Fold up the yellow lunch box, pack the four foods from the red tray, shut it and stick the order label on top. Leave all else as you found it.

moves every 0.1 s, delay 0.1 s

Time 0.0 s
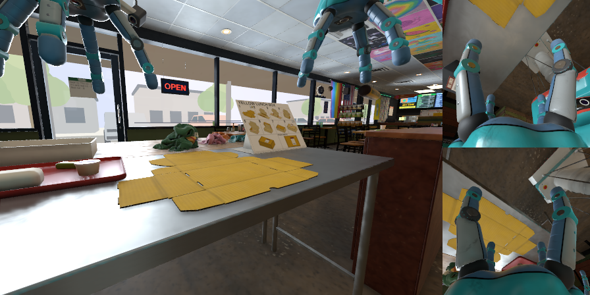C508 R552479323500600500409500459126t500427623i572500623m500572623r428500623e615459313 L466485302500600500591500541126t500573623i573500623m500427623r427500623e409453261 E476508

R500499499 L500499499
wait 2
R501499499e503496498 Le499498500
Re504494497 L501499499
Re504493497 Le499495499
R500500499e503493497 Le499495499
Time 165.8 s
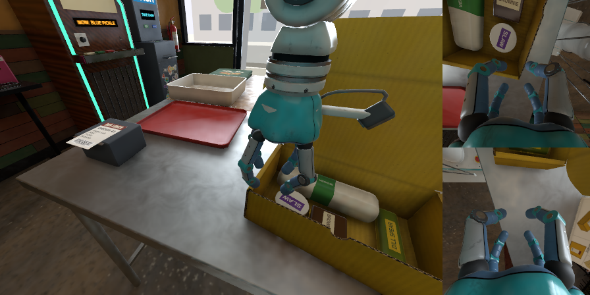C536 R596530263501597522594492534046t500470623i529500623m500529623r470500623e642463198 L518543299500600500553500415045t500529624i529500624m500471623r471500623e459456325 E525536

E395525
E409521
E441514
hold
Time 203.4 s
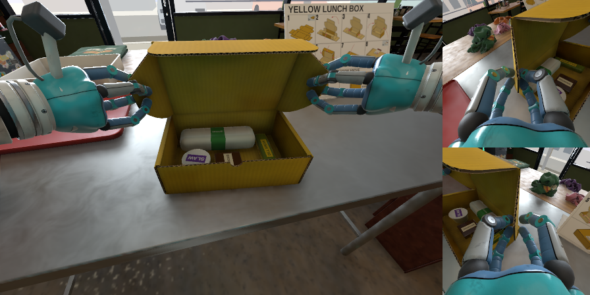C542 R549531328430525567568553551013t500487623i514500623m500514623r487500623e639508243 L471531320554524581577446465008t500511623i511500624m500489624r487500624e400540222 E500542

Rt500505500i495500500m500494500r505500500 Lt500499499i499500499m500506499r502500499
Rt500505500i495500500m500494500r506500500 Lt500496497i493500496m500506496r506500496
Rt500502500i499500500m500497499r502500499 Lt500490494i484500490m500515491r515500491
Rt500506496i490500494m500489493r511500493 Lt500484491i477500485m500521485r522500486
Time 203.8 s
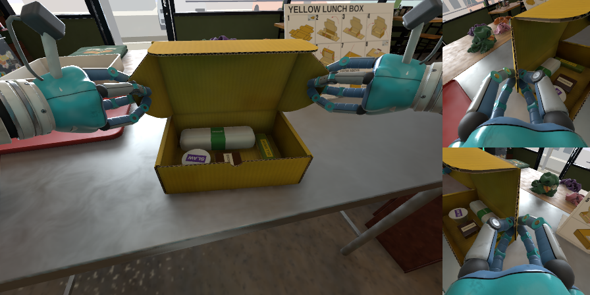C542 R549531328430525567568553551005t500491624i511500624m500510625r490500625e639508243 L471531320554524581577446465004t500509623i509500624m500492624r489500623e400540222 E500542

Rt500512492i482500488m500481487r519500487 Lt500484490i477500484m500522484r523500485
Rt500515489i478500484m500476483r523500483 Lr521500486
Ri480500486m500478484r522500485
Rt500513491i480500487m500478485r521500486 Lt500486491
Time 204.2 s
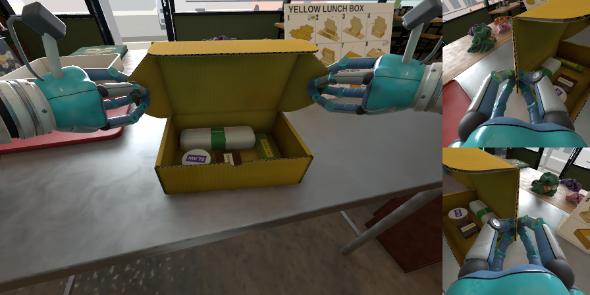C542 R549531328430525567568553550002t500493622i509500622m500508623r492500622e639508243 L471531320553524581577446465001t500508622i508500623m500493623r491500622e400540221 E500542

hold
Ri481500487
R498499498501501501500 L501499499
R494499496501507502500 L506499497501497499500e532515483
R489500493500513504500 L509501495502493498500e565524467
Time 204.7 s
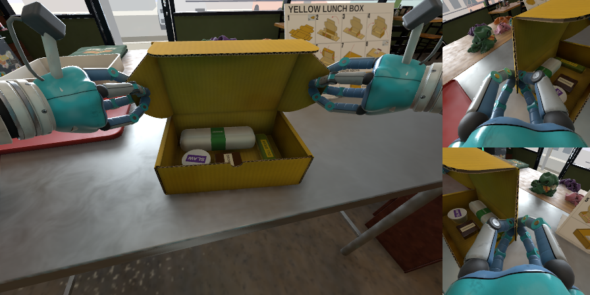C542 R549531328432524569569553549002t500493622i509500622m500508623r492500622e636514240 L471531320553524581577446466001t500508623i508500623m500493623r491500622e405542219 E500542

R488500492501515506500e451564461 L511502494502492497500e578520462
R487499493503515506500e432567453 L512502495502493497500e578509466
R484499493504511505500e430552459 L516502496503496498500e564501475
R480500492505506503500e438534468 L522504496504498500500e548496482
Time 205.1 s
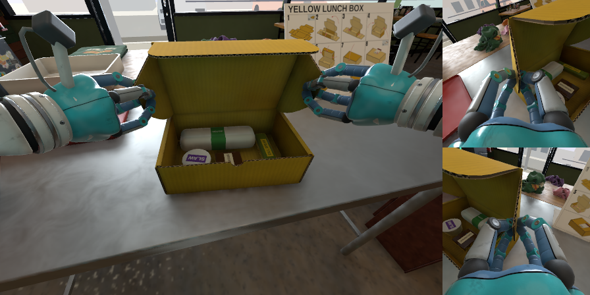C542 R545532325449518584574559533002t500492622i509500622m500507623r491500623e612539222 L475532318543518589578443474001t500508623i509500623m500494622r490500623e437547204 E500542

R481505490505502500500m500480486r523500484e454520474 L521508492503500503500m501520486r522500485e534494482
R484511486504500497500i479500487m500479485e469511476 L518513488502501506500e524493481
R487516484503498496500e483504479 L516518486502502505500e511494482
R489520486502496497500e494500484 L514525487501504503500e499496485
